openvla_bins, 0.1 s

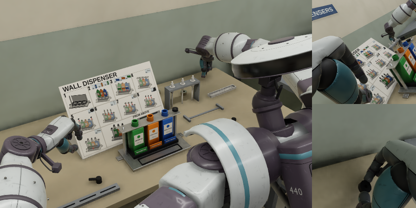R 284 -164 1900, 3 86 51, 38 -48 79, 10, tips 24 36 133, 26 77 135, 9 54 81. L -259 122 1073, 20 40 89, -26 90 -35, 4, tips 21 -41 153, 24 -76 155, 8 -54 93. Base. Camera 1671, -2 -85 -52

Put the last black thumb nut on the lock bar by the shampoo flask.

127 127 118 128 125 126 0 128 128 128 128 128 128 128 128 128 128 128 128 128 128 128 9 128 128 128 128 128 128 128 128 128 128 128 128
